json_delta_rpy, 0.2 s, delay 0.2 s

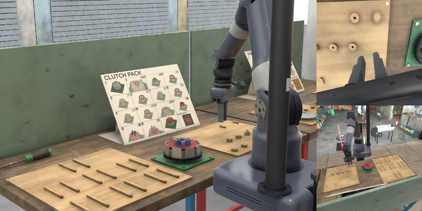R 423 -136 974, -1 1 -100, -38 92 1, 19. Base. Camera -756 1048 1422, 78 -58 -23, -60 -80 -2

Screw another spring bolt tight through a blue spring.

{"arm": {"position": {"x": 5.2, "y": -36.8, "z": -1.6}, "rotation": {"roll": -0.1, "pitch": -0.2, "yaw": 8.4}}}
